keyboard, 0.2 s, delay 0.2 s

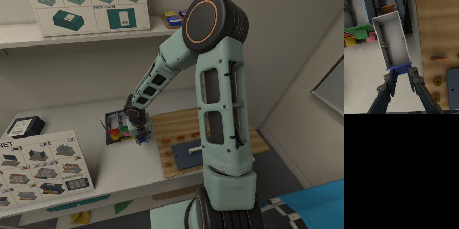R -147 640 414, -6 99 13, 92 0 39, 26. Base. Head -12 47. Camera 740, 0 73 68, 100 0 0

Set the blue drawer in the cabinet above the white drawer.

> a13 f2 w19 e3 x26
